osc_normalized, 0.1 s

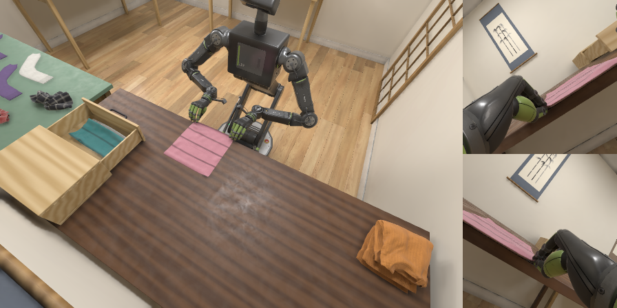R 442 -139 18, 81 7 -58, 58 4 81, 0, tips 14 39 123, 21 45 124, 5 45 125, -13 47 122, -28 49 109. L 439 88 19, 81 -12 -58, -57 8 -82, 0, tips 15 -35 125, 20 -45 124, 4 -46 125, -13 -47 122, -28 -49 109. Base. Camera 1072 392 886, -51 -24 -83, -49 87 5

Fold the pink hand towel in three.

[0.032, -0.001, 0.037, -0.006, 0.030, 0.000, 1.00, 0.000, 0.009, -0.006, 0.002, -0.006, -0.006, 0.000, 0.000, 0.000, 0.000, 0.000, 0.000, 0.000, 0.000, 0.000, 0.032, 0.001, 0.038, 0.006, 0.032, -0.001, 1.00, 0.000, 0.000, 0.000, 0.000, 0.000, 0.000, 0.000, 0.000, 0.000, 0.000, 0.000, 0.000, 0.000, 0.000, 0.000, 0.000, 0.000, 0.000]
